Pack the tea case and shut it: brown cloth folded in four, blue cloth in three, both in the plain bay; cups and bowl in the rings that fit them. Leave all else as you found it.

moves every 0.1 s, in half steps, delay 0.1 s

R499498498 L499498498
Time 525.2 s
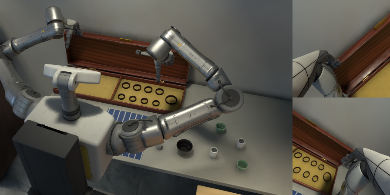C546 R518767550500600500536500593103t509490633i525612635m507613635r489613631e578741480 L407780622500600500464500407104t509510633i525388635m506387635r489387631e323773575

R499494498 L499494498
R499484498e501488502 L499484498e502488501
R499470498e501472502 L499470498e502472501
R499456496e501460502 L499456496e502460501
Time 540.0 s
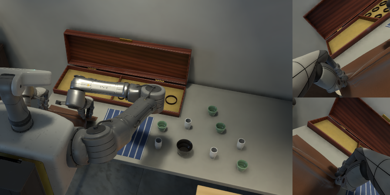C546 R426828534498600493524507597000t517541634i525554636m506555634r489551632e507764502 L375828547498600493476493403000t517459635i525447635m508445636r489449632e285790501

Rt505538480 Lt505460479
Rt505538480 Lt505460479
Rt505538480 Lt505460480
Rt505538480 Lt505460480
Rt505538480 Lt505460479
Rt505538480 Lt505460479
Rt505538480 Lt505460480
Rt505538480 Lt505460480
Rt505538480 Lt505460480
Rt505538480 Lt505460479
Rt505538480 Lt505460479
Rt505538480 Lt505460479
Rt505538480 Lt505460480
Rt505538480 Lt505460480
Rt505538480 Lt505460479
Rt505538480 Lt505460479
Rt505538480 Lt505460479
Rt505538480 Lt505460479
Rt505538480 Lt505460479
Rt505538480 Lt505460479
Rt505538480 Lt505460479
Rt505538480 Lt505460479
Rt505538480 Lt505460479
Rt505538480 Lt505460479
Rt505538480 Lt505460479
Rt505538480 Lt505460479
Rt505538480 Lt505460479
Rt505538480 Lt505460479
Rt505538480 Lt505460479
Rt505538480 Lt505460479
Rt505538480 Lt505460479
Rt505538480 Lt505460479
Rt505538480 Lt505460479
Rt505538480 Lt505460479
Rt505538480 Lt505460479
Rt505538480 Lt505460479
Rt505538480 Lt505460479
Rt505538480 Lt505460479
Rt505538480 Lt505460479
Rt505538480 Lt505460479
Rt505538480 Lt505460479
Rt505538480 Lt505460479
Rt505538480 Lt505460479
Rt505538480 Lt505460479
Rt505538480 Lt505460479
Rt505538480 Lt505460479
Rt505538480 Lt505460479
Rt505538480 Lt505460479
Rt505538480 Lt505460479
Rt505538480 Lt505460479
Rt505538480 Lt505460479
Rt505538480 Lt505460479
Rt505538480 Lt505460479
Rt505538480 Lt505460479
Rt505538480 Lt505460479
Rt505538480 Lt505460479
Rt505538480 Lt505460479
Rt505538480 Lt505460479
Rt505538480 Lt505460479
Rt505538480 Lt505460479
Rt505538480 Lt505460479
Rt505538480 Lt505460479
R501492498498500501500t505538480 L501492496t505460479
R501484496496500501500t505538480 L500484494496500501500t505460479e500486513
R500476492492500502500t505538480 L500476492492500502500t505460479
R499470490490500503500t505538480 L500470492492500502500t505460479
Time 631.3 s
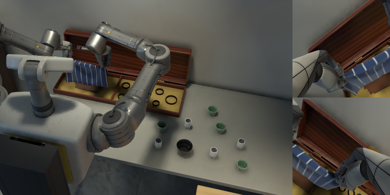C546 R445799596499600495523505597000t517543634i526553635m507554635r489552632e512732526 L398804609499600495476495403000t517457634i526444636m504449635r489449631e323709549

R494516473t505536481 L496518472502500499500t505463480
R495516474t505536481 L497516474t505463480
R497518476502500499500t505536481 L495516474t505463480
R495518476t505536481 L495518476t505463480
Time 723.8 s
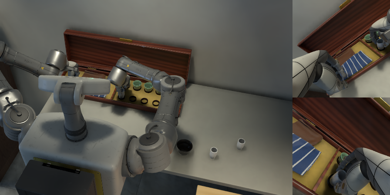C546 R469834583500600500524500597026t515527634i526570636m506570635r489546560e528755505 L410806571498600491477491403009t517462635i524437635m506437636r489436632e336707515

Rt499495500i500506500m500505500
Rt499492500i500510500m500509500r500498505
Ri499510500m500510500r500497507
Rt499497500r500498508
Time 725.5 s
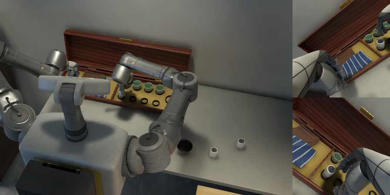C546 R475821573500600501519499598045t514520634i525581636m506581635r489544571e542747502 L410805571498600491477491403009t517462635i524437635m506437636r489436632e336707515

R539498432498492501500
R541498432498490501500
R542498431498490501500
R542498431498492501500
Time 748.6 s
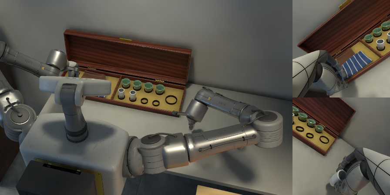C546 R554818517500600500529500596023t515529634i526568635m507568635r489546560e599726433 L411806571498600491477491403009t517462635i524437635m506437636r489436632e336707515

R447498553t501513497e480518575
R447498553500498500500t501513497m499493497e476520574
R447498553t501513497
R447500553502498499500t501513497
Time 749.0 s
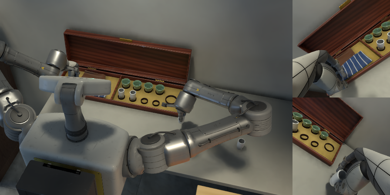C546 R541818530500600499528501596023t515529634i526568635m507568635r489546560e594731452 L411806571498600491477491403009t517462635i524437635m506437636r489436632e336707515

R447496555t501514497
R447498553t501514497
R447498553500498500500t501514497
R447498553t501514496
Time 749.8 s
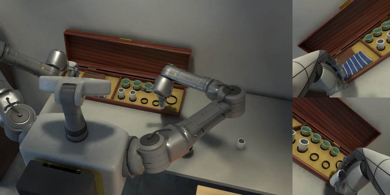C546 R519818554500600500525500597023t515529634i526568635m506568635r489546560e577738478 L411806571498600491477491403009t517462635i524437635m506437636r489436632e336707515

R450498550t501513497
R452498549502498501500t500514497
R453500547t500514497
R453506547t500514497m500494498
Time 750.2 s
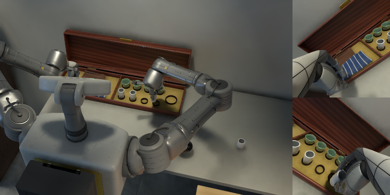C546 R510818564500600500525500597023t515529634i526568635m506568635r489546560e570740485 L410806571498600491477491403009t517462635i524437635m506437636r489436632e336707515

R452514549500498500500t500514496
R460524541t500514496
R474532526t500514496m500494497
R489534512t500513496
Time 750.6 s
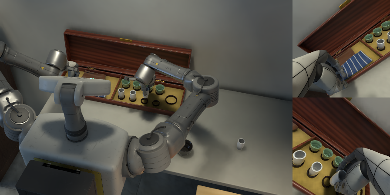C546 R500823574500600499524501597023t515529634i526568635m507568635r489546560e559743493 L410806571498600491477491403009t517462635i524437635m506437636r489436632e336707515

R497530503t500513496
R499520498t500513497
R501508496t500513497
Rt500513497
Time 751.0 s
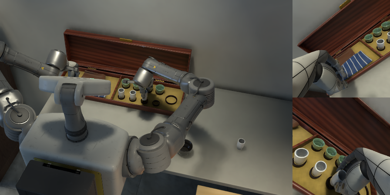C546 R499828575500600500524500597023t515529634i526568635m507568635r489546560e555748495 L410806571498600491477491403009t517462635i524437635m506437636r489436632e336707515

Rt500514497
Rt500514497
Rt500514497
Rt500514497
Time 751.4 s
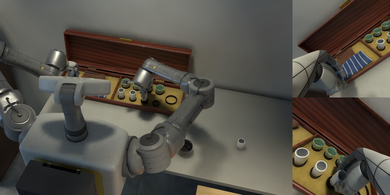C546 R499829575500600500524500597023t515529634i526568635m507568635r489546560e555748495 L410806571498600491477491403009t517462635i524437635m506437636r489436632e336707515

R505498496t500514496
Rt500514496
Rt500514496
Rt500513496
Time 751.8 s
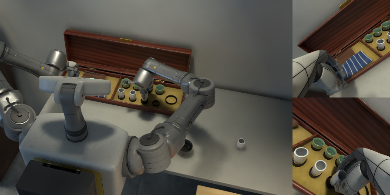C546 R499829575500600500524500597023t515529634i526568635m507568635r489546560e556748495 L410806571498600491477491403009t517462635i524437635m506437636r489436632e336707515

Rt500513497
Rt500513497
R502502499t500513497
R502506499t500514496m500494498
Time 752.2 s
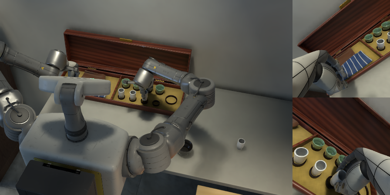C546 R500829575500600500524500597023t515529634i526568635m507568635r489546560e556748495 L410806571498600491477491403009t517462635i524437635m506437636r489436632e336707515

R502512499t500514496
R502514499t500514496
R499514498t500513497
R499514498t500513497
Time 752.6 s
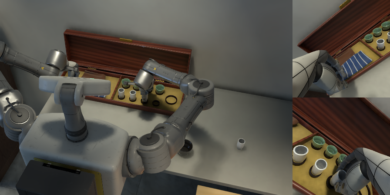C546 R500832575500600500524500597023t515529634i526568635m507569635r489546560e555750495 L410806571498600491477491403009t517462635i524437635m506437636r489436632e336707515

R501512498t500513497
R501506498t500514497
R501502498t500514497
Rt500514497
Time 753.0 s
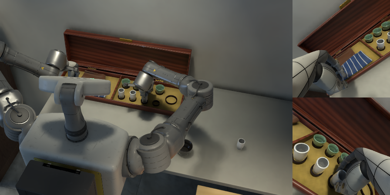C546 R500834575500600500524500597023t515529634i526568635m507568635r489546560e555751495 L410806571498600491477491403009t517462635i524437635m506437636r489436632e336707515

Rt500514497
R501500498t500514497
Rt500514496
Rt500514496
Rt500510497i499495499m500495498
Rt500503500i500498500m500498500
Rt500500501i500501500m500501500
Rt500499500
Ri500501500m500501500
Rt500499500i500501500m500501500
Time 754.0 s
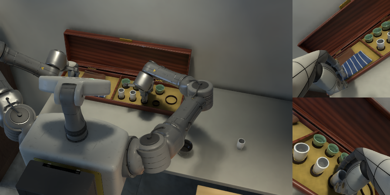C546 R500834575500600500524500597026t515527634i526570635m507570635r489546560e554751495 L410806571498600491477491403009t517462635i524437635m506437636r489436632e336707515

Rt500497500i500503500m500503500
Rt499494500i500508500m500508500r500499503
Rt499492500i500511500m500510500r500499506
Rt499495500m500508500
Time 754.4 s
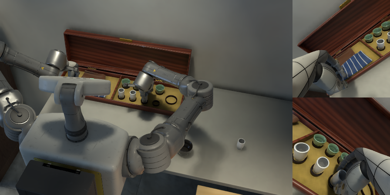C546 R500834575500600500524500597035t514523634i526575635m507575635r489546561e554751495 L410806571498600491477491403009t517462635i524437635m506437636r489436632e336707515

Rr500499506
Ri499501500r500499505
Rr500498505
Rr500499503
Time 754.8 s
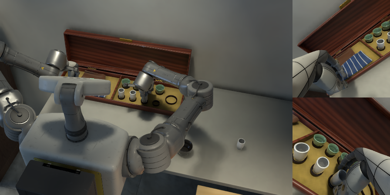C546 R500834575500600500524500597045t513520634i526581635m507581635r489544570e554751495 L410806571498600491477491403009t517462635i524437635m506437636r489436632e336707515

R501496498
R501480498
R503464495
R510452491
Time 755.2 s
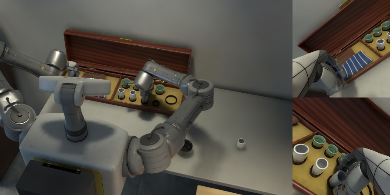C546 R500831575500600500524500597045t513520634i525581635m507581635r489543571e555750495 L410806571498600491477491403009t517462635i524437635m506437636r489436632e336707515

R518448484500502500500
R538454474500506500500
R554468463500506500500
R563484459500506500500
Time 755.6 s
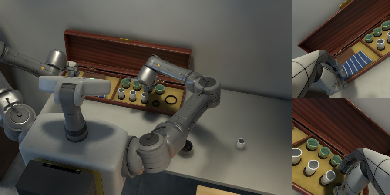C546 R507821570500600501527499596045t513520634i525581635m507581635r489543571e563742490 L410806571498600491477491403009t517462635i524437635m506437636r489436632e336707515

R563494459498506501500
R561498459498506501500
R561496459500506500500
R561496459500506500500
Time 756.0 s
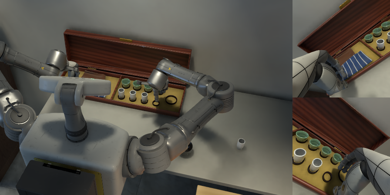C546 R519821563500600501530499595045t513520634i525581635m507581635r489543571e571740484 L411806571498600491477491403009t517462635i524437635m506437636r489436632e336707515

R563498459
R564498456498504501500
R564498456498506501500
R564498456500506500500
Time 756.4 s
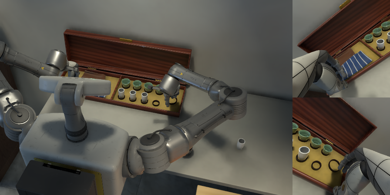C546 R532820554500600500534500594045t513520634i525581635m507581635r489543571e581738473 L411806571498600491477491403009t517462635i524437635m506437636r489436632e336707515

R566498456500506500500
R566498456500506500500
R566498456500506500500
R566498456
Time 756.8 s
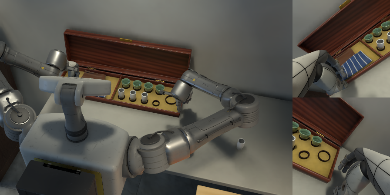C546 R546820545500600501538499593045t513520634i525581635m507581635r489543571e589735461 L411805571498600491477491403009t517462635i524437635m506437636r489436632e336707515

R568498455498504501500
R568498455500506500500
R568498455499506498500
R566498456499506498500
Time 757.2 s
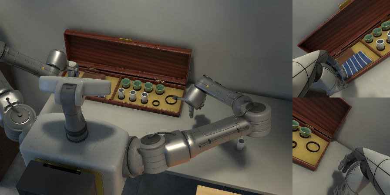C546 R561820536500600501541499591045t513520634i525581635m507581635r489543571e595732448 L411805571498600491477491403009t517462635i524437635m506437636r489436632e336707515

R568498455500506500500
R568498453500506500500
R568498453500506500500
R566498454500506500500
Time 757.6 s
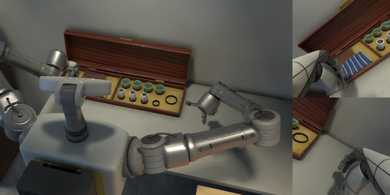C546 R577820525500600501545499589045t513520634i525581635m507581635r489543571e599728433 L411805571498600491477491403009t517462635i524437635m506437636r489436632e336707515

R566498456500504500500
R567498458500504500500
R566498456500506500500e502482464
R564498456500506500500
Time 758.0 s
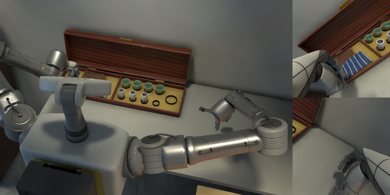C546 R590820518500600501548500588045t513520634i525581635m507581635r489543571e600725424 L411805571498600491477491403009t517462635i524437635m506437636r489436632e336707515

R564498456500506500500
R564498456500506500500
R562500457500506500500
R554504463500506500500
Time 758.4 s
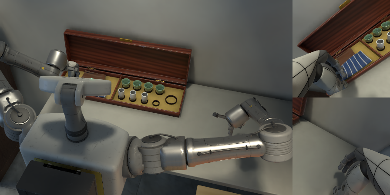C546 R604820508500600500552500586045t513520634i525581635m507581635r489543571e601721415 L411805571498600491477491403009t517462635i524437635m506437636r489436632e336707515

R545508470500506500500
R534510475
R522508481500502500500
R512502490
